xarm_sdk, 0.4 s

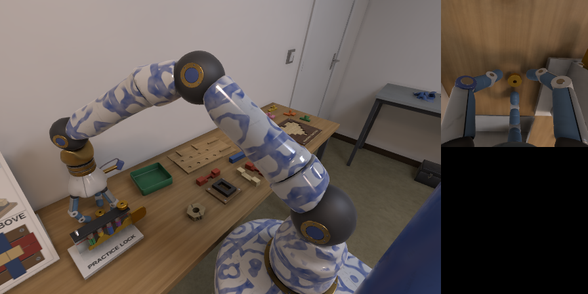R 515 307 21, -1 -1 -100, -95 32 1, 48, tips 0 -32 147, 28 16 146, -27 16 147. Base. Camera -22 335 529, 63 -56 -54, -64 -77 5
arm.set_servo_cartesian([514.6, 307.3, 20.7, 179.4, -0.6, -108.7])
arm.set_gripper_position(285)
arm.move_thumb(0.0, -31.8, 146.8)
arm.move_index(27.8, 16.0, 146.4)
arm.move_middle(-27.2, 16.0, 146.9)
base.move(0.0, 0.0, 0.0)

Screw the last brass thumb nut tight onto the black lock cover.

arm.set_servo_cartesian([514.3, 306.3, 16.5, 179.5, -0.6, -108.7])
arm.set_gripper_position(242)
arm.move_thumb(0.0, -26.8, 146.8)
arm.move_index(23.8, 14.0, 146.4)
arm.move_middle(-22.2, 13.1, 146.9)
base.move(-0.1, 0.1, 0.0)
